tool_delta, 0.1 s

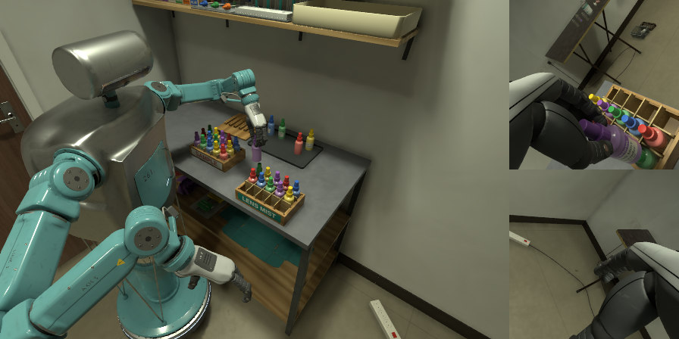R -70 552 285, 0 100 0, 99 0 -14, 96, tips 15 -12 123, 21 106 124, 4 106 125. L 13 530 832, 3 100 -1, -53 2 85, 15, tips 15 -31 124, 24 -61 125, 6 -62 125. Base. Camera 752, 1 62 78, 100 -1 0

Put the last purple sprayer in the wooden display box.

R500500500500500500500 L547474501501501516485t502480493i498510496m500509496 B500500500
